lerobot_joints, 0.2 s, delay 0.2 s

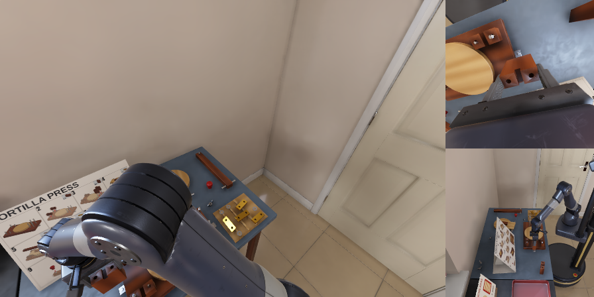R joints -61 42 81 0 57 38, 295 431 940, 0 0 -100, -39 92 0, 69. Torso joints 527. Base. Camera 24 134 1566, 76 -20 -61, -25 -97 0
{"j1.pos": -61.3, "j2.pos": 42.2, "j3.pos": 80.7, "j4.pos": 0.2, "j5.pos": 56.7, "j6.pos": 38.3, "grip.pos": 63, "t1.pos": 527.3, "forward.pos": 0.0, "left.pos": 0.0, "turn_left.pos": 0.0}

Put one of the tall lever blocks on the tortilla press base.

{"j1.pos": -51.2, "j2.pos": 33.1, "j3.pos": 88.7, "j4.pos": -0.1, "j5.pos": 58.1, "j6.pos": 28.4, "grip.pos": 54, "t1.pos": 527.3, "forward.pos": 0.1, "left.pos": -0.2, "turn_left.pos": 0.0}
